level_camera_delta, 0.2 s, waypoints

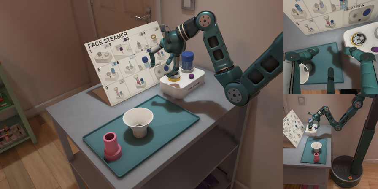R 53 418 831, -34 91 23, 94 35 0, 71, tips 0 -44 152, 38 22 153, -38 22 152. Base. Camera 601, -5 55 83, 100 9 0

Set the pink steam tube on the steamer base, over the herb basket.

R468503456499493500499t500500500i500500500m501500500 B500500500
